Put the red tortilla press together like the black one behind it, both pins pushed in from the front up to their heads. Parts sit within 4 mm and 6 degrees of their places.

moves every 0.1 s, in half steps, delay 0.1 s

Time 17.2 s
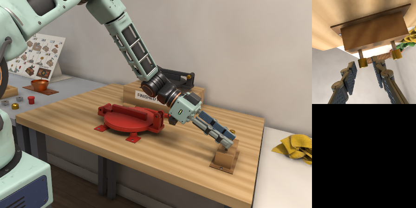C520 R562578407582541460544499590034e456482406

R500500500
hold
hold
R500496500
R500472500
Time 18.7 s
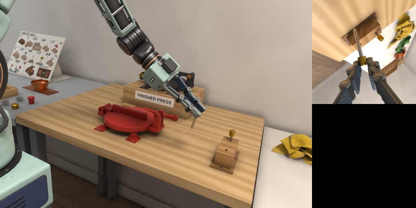C520 R531559415573566482557457570015e440448380

R385512532556524523500
R389516530554526525500
R389518530552528527500
R389522532549530531500
R389526530547532533500
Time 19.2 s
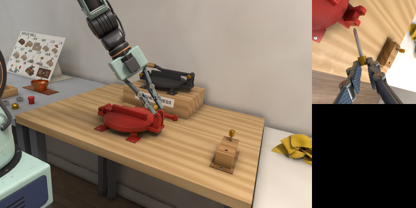C520 R500563423554584506580447527015e435440365

R391530530545532535500
R391534530541530537500
R393540530539532539500
R393542530537532541500
R395544530533532543500
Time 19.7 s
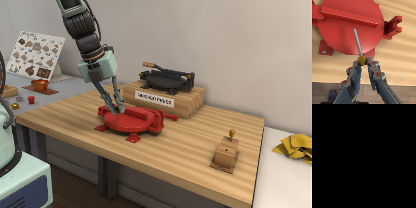C520 R472571430531591526595471487015e432438361

R397544530529532543500
R405546534525528542500
R419546537521524538500
R447544543512514526500
R473538545504506512500
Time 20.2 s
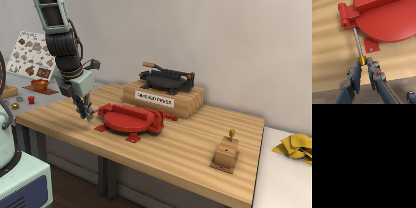C520 R444584440505589545589516458015e433444373

R489522528
hold
hold
R502500500502500500500
hold
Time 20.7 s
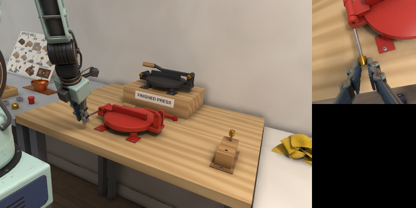C520 R442588444503589546588519457015e433446377

hold
R502500506500502502500
R506498512
R506498514498502502500
R504500512
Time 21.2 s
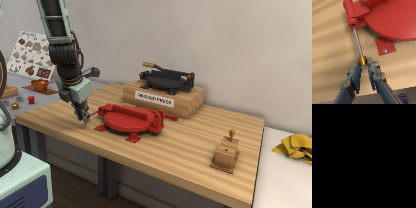C520 R443588446503589546587520456015e435447378

R506500512
R508500514
R508500516
R510500520
R512500524
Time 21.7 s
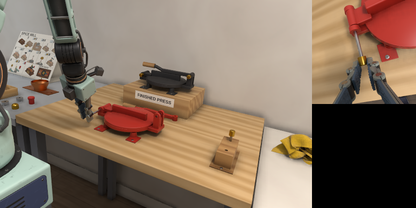C520 R445588450503589546587520456015e438448379

R515500528
R517500534
R517500534
R515500530
R513500528502500500500
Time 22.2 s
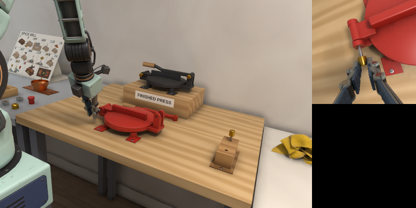C520 R449588458503589545587520455016e443450382

R510502522
R506502516
R504502508
hold
hold
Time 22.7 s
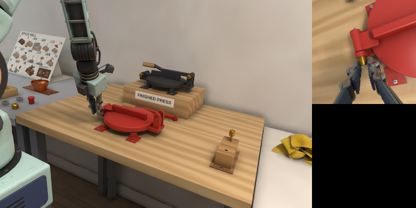C520 R451588462503589546587520455015e446452384

R500500502
hold
hold
hold
R500500500
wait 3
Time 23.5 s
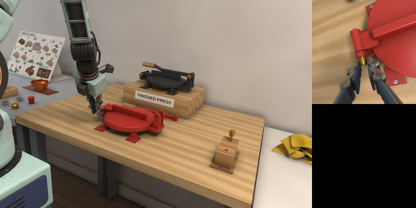C520 R451588462503589546587520455015e445452383

R500500500500500500511
hold
hold
hold
R500494498
R500474488
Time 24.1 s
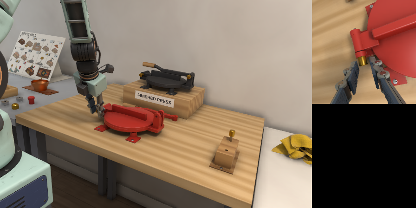C520 R451588462503589546587520455027e445451383

R504450480500498498500
R516432480500486494500
R534432489498474492500
R560446513498458486500e587498452
R577460535500444482500e596518472
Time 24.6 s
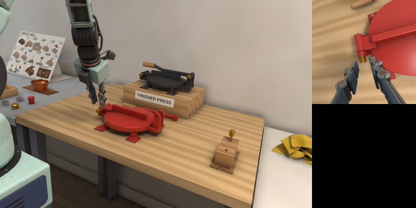C520 R456573458502589546594515468027e457445368

R587468546500434480500e614538482
R599470550500428476500e624556486
R607476552500424476500e624574492
R609484554500422480500
R605496552500424484500
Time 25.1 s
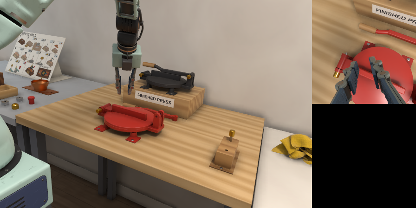C520 R482565472491591541594494533027e489462366

R601506552500426486500
R589518548500434488500
R573530545500446492500
R559540543500454492500
R533556541500466494500
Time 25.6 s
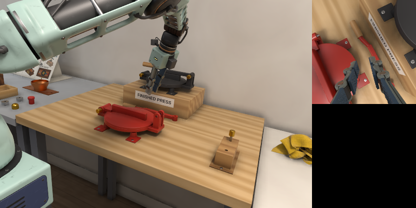C520 R507569485477593529557489581027e499494383

R511572542500480496500
R497572536502492496500
R490558526502498498500
R492530514
hold
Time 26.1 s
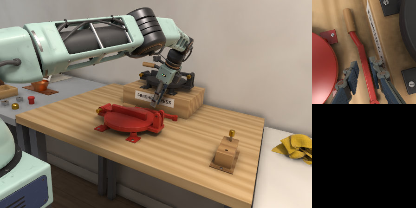C520 R508586493474593525545488589027e493511395

hold
R502498500
hold
hold
R496514504
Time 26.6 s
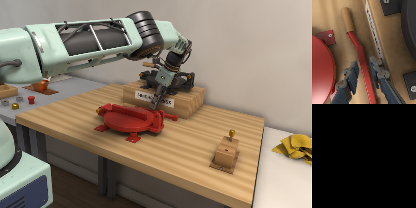C520 R508586494475593526545488589027e493510395

R492530506
R490538506500502498500
R490534506
R494522504
R498512502
